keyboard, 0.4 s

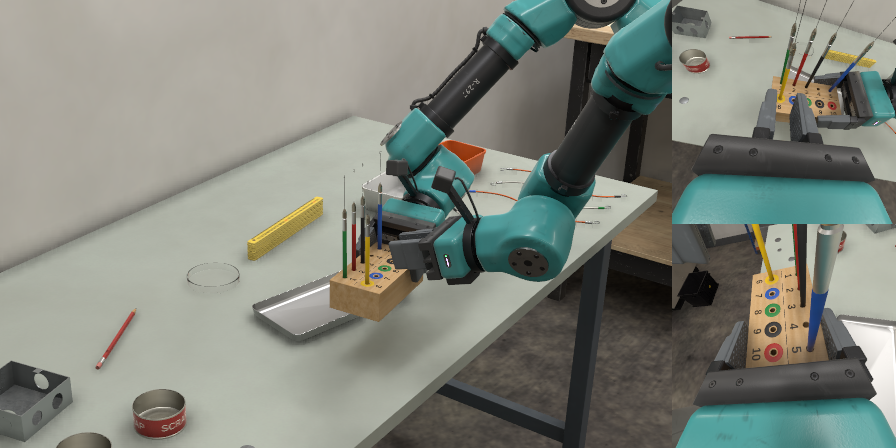R 83 693 1371, -47 35 -81, -86 0 50, 80. L 99 622 1261, -82 32 48, 51 -1 86, 20. Camera 826, 0 42 91, 100 -1 0

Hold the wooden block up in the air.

R> x10 L> a1 w4
